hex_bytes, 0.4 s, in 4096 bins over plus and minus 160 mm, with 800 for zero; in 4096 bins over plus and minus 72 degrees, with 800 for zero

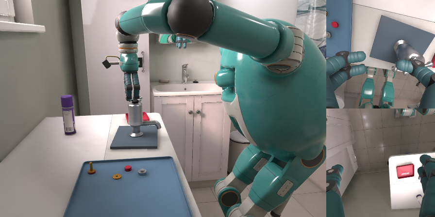R 82 45 1286, 0 100 0, 9 0 -100, 126, tips 0 -75 146, 12 74 147, -12 74 147. L -108 200 817, -1 100 1, -27 -1 96, 45, tips 0 32 130, 12 -30 130, -12 -30 130. Base. Camera 374, 0 28 96, 100 0 0

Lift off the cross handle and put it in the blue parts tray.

8008008008008008000008008008008008008008008008006F4AEB7608037FB8E9A4E800800800800800800800800800800800800
